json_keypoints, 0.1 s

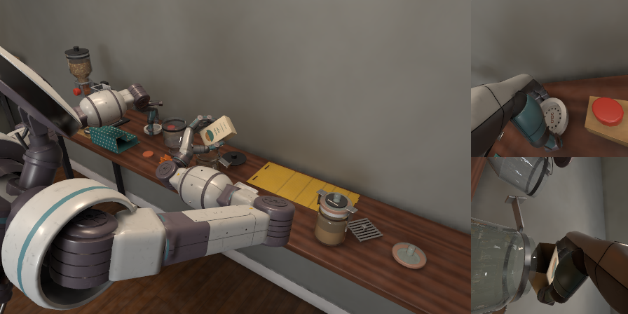R 805 5 210, 82 -55 13, 40 73 56, 73, tips 22 11 154, 30 104 155, 6 104 154. L 947 511 26, 0 0 -100, -83 -56 0, 87, tips 22 -4 153, 30 -112 155, 6 -111 155. Base. Camera -145 -691 834, 72 46 -53, 55 -84 2
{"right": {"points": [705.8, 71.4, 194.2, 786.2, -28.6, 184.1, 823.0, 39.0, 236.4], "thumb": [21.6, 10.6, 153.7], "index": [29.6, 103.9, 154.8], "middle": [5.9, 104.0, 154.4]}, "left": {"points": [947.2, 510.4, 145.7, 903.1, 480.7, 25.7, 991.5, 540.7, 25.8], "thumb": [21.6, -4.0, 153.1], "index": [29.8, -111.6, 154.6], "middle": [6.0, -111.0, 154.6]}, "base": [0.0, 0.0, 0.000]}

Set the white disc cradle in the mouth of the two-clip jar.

{"right": {"points": [711.4, 61.0, 211.9, 793.4, -31.4, 186.2, 828.1, 19.0, 235.0], "thumb": [21.6, 21.6, 153.6], "index": [29.5, 97.8, 154.7], "middle": [6.0, 100.4, 154.5]}, "left": {"points": [947.3, 510.4, 159.7, 909.3, 484.9, 39.7, 985.3, 536.5, 39.8], "thumb": [21.8, -15.4, 153.3], "index": [29.7, -104.1, 154.9], "middle": [6.0, -107.1, 154.5]}}
